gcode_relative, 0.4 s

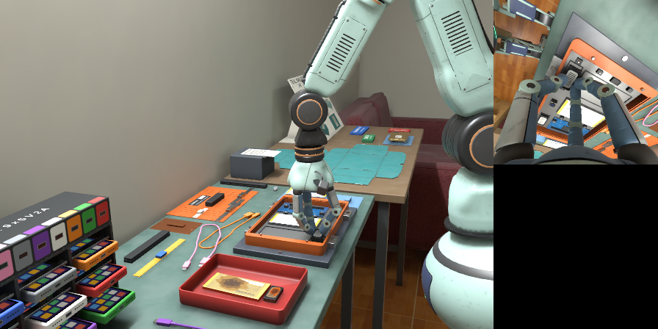R 271 81 49, -5 -1 -100, 100 -1 -5, 7, tips 0 -22 147, 6 3 146, -5 3 147. Base. Camera 43 994 445, 37 -89 -26, -93 -37 -3

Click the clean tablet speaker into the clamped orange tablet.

G91 G1 X0.2 Y0.4 Z-7.5 A1.1 B-2.7 C0.0 S4.9
